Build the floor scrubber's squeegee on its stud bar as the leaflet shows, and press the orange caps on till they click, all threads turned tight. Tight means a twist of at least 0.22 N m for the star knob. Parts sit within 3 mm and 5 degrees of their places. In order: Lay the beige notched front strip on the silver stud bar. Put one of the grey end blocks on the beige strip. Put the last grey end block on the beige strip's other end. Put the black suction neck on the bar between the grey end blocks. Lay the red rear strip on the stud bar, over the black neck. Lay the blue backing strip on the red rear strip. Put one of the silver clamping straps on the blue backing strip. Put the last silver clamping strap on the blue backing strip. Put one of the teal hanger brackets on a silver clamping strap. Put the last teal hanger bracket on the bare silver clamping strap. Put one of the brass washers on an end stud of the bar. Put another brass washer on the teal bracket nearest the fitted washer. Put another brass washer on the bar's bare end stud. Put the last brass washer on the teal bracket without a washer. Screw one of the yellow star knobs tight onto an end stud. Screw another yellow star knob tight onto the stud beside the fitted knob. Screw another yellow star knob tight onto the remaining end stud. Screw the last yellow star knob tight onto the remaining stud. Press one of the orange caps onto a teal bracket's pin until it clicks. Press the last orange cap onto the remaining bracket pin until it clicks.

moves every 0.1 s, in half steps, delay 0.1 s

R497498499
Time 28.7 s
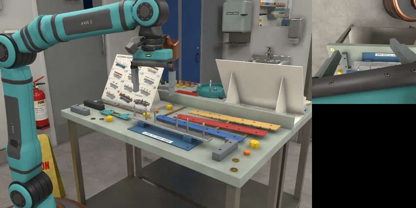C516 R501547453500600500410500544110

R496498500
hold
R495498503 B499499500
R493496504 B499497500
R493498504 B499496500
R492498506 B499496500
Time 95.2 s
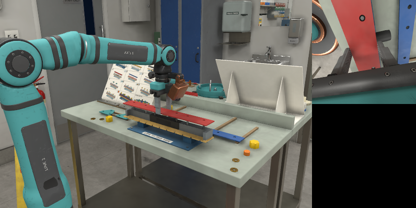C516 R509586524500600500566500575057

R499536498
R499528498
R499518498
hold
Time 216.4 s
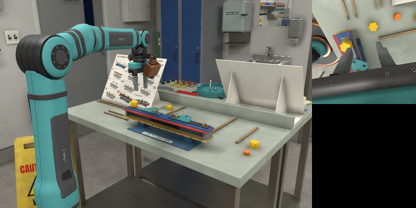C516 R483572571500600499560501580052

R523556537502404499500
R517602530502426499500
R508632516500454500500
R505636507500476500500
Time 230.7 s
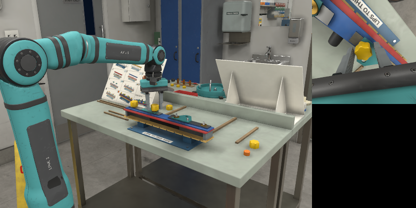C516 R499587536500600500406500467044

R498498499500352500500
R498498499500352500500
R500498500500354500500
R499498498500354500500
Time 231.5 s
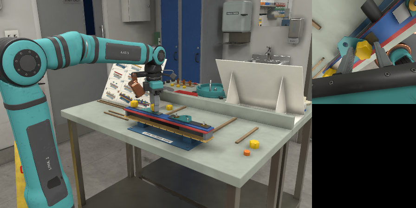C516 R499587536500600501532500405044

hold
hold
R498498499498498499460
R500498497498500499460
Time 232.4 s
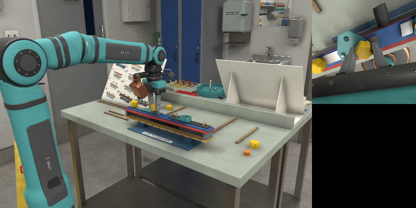C516 R499587536500600500561500421035

R499498497500636500500
R499498497500644500500
R498498498500646500500
R500498496500648500500
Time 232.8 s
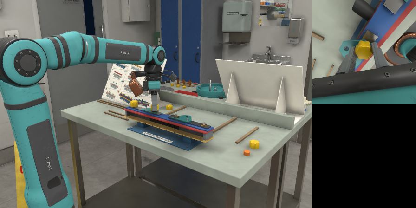C516 R499587536500600500497500400035

R499498496500648500500
R498498496500648500500
R499498496500646500500
R498498496500646500500
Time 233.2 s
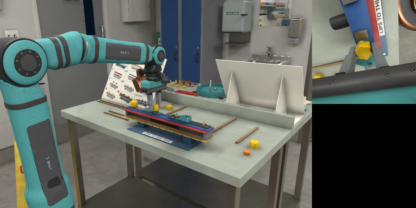C516 R499587536500600500424500435035

R498498495500648500500
R497496495500648500500
R497496494500648500500
R497496494500648500500
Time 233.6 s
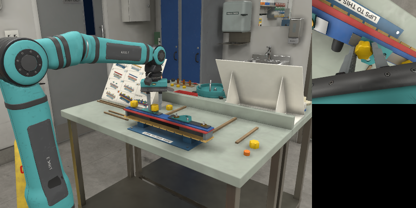C516 R499587536500600500400500502035

R496496495500648500500
R497496495500648500500
R496496496500646500500
R496496495500646500500
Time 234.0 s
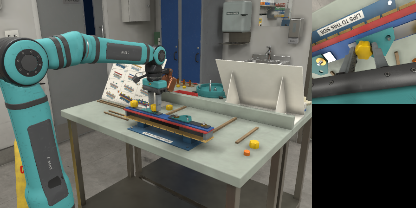C516 R500587536500600500443500582035

R495496496500646500500
R494496497500648500500
R494496496500648500500
R495496497500648500500
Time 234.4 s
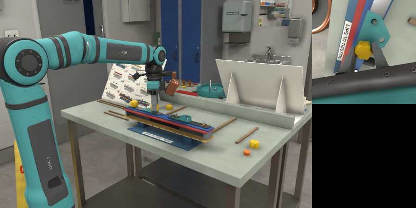C516 R500587536500600500522500597035

R495496498500648500500
R496496498500646500500
R496496499500646500500
R496496500500646500500
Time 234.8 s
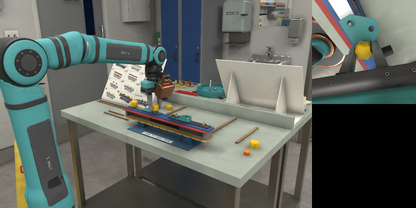C516 R500587536500600500587500548035

R496496499500648500500
R496496500500624500500
R498496498500578500500
R497496499500536500500
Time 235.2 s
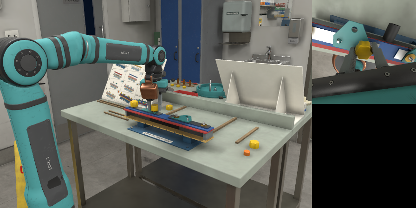C516 R499587536500600500598500478035

hold
hold
hold
R497496499500500500510
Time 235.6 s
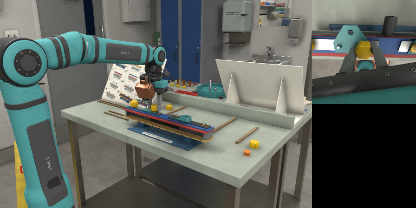C516 R499587536500600500589500455035

R497496499500500500509
hold
hold
R499498498500492500500
R499498498500454500500
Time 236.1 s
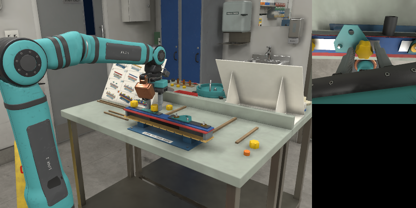C516 R499587536500600500589500455044

R499498498500408500500
R499498498500374500500
R499498498500358500500
R498498498500354500500
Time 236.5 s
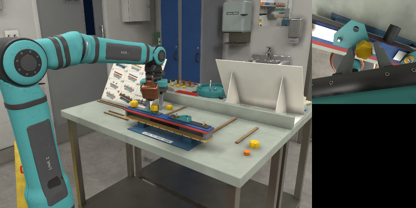C516 R499587536499600500600501493044

R498498500500352500500
R498498499501352498500
R498498499501354498500
R499498499501354499500
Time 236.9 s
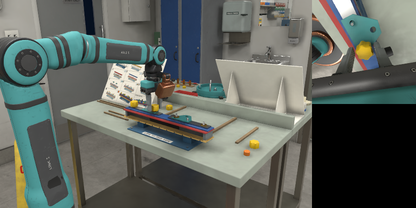C516 R499587536499600500572501569044

R499498498500354500500
R499498498500352500500
R500498498500352500500
R498496498500352500500
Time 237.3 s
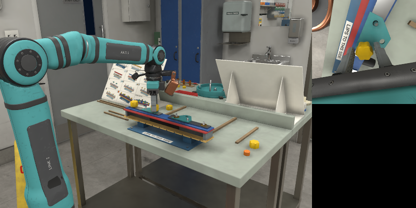C516 R499587536500600500508500600044

R499496498500354500500
R499498497502354501500
R500498497502354501500
R499498498501352502500
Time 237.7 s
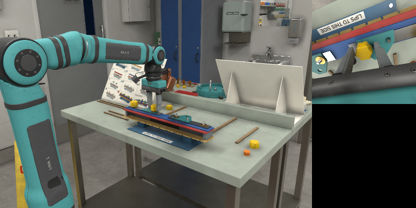C516 R499587536500600499431501573044

R499498498500352500500
R500498500500352500500
R500498498500354500500
R498498500500354500500
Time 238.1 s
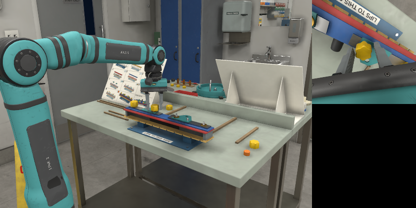C516 R499587536500600500401500487044

R498498499500354500500
R498498499500352500500
R499498499500352500500
R499498498500352500500
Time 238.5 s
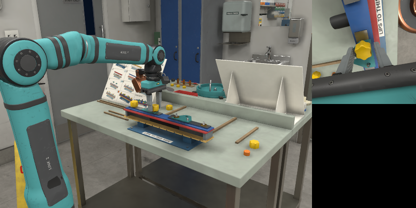C516 R499587536500600500434500425044

R499498498500354500500
R500498498500354500500
R500498498500362500500
R498498498498400500500
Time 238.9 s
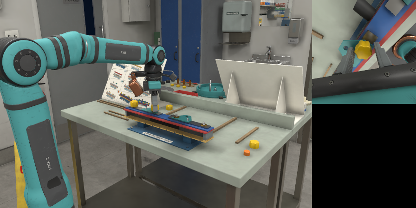C516 R499587536500600501522501402044

R498498499498444499500
hold
R498498499500494500460
R498498499500500500460
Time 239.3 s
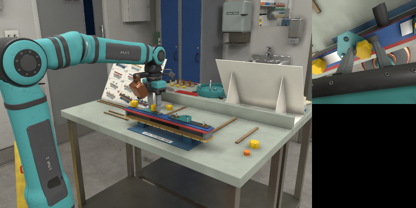C516 R499587536500600500561500421044

R498498499500500500460
R498498499500500500490
R498498499500508500490
R498498499500548500490
R498498499500592500500
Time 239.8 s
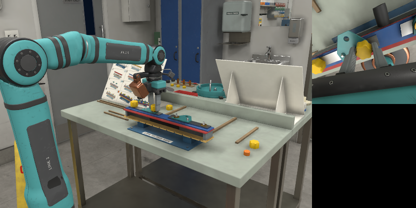C516 R499587536500600500562500421035

R498498499500626500500
R499498497500642500500
R499498498500646500500
R500498498500648500500
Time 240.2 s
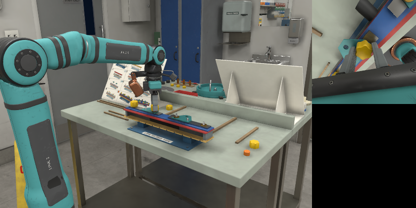C516 R499587536500600500507500400035

R499496496500646500500
R499496496500646500500
R500496496500648500500
R499496496500648500500
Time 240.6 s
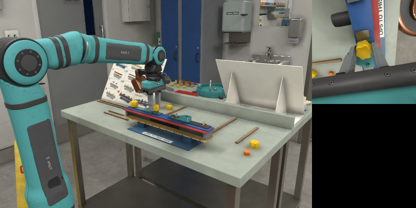C516 R499587536500600500431500427035

R499496494500648500500
R498496495500648500500
R497496495500648500500
R498496494500648500500
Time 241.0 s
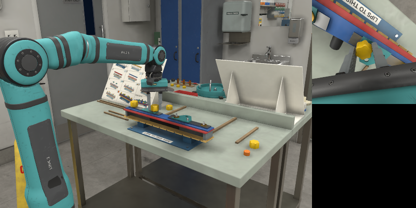C516 R499587536500600500400500503035

R497496495500646500500
R496496495500646500500
R496496495500646500500
R495496496500648500500
